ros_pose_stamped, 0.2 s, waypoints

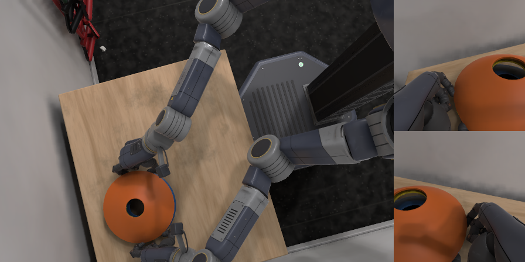R 635 149 783, 6 42 -91, 98 -18 -1, 29, tips 16 17 107, 16 79 107, 6 43 75, -10 40 66, -22 39 59. L 635 321 784, 6 -42 -91, -98 -17 1, 30, tips 16 -16 107, 16 -79 107, 6 -44 75, -10 -40 66, -22 -39 59. Camera 486 227 1833, -3 -15 -99, -97 24 0
right_pose: {position: {x: 0.6348, y: 0.1485, z: 0.7828}, orientation: {x: -0.750, y: -0.625, z: -0.162, w: 0.144}}
right_gripper: {position: 0.0294}
right_thumb: {thumb_x: 0.0158, thumb_y: 0.0167, thumb_z: 0.1066}
right_index: {index_x: 0.0158, index_y: 0.0786, index_z: 0.1073}
right_middle: {middle_x: 0.0060, middle_y: 0.0434, middle_z: 0.0746}
right_ring: {ring_x: -0.0098, ring_y: 0.0400, ring_z: 0.0661}
right_little: {little_x: -0.0215, little_y: 0.0394, little_z: 0.0594}
left_pose: {position: {x: 0.6350, y: 0.3208, z: 0.7837}, orientation: {x: 0.749, y: -0.627, z: 0.162, w: 0.143}}
left_gripper: {position: 0.0302}
left_thumb: {thumb_x: 0.0156, thumb_y: -0.0160, thumb_z: 0.1069}
left_index: {index_x: 0.0158, index_y: -0.0785, index_z: 0.1074}
left_middle: {middle_x: 0.0062, middle_y: -0.0438, middle_z: 0.0745}
left_ring: {ring_x: -0.0100, ring_y: -0.0399, ring_z: 0.0656}
left_little: {little_x: -0.0215, little_y: -0.0391, little_z: 0.0592}

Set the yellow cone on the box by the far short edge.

right_pose: {position: {x: 0.6347, y: 0.1497, z: 0.7869}, orientation: {x: -0.749, y: -0.626, z: -0.162, w: 0.145}}
right_gripper: {position: 0.0299}
right_thumb: {thumb_x: 0.0162, thumb_y: 0.0162, thumb_z: 0.1060}
right_index: {index_x: 0.0158, index_y: 0.0781, index_z: 0.1068}
right_middle: {middle_x: 0.0060, middle_y: 0.0436, middle_z: 0.0748}
right_ring: {ring_x: -0.0099, ring_y: 0.0407, ring_z: 0.0657}
right_little: {little_x: -0.0211, little_y: 0.0395, little_z: 0.0595}
left_pose: {position: {x: 0.6345, y: 0.3201, z: 0.7870}, orientation: {x: 0.747, y: -0.628, z: 0.162, w: 0.144}}
left_gripper: {position: 0.0298}
left_thumb: {thumb_x: 0.0158, thumb_y: -0.0157, thumb_z: 0.1068}
left_index: {index_x: 0.0158, index_y: -0.0765, index_z: 0.1074}
left_middle: {middle_x: 0.0062, middle_y: -0.0440, middle_z: 0.0745}
left_ring: {ring_x: -0.0100, ring_y: -0.0400, ring_z: 0.0653}
left_little: {little_x: -0.0213, little_y: -0.0391, little_z: 0.0593}
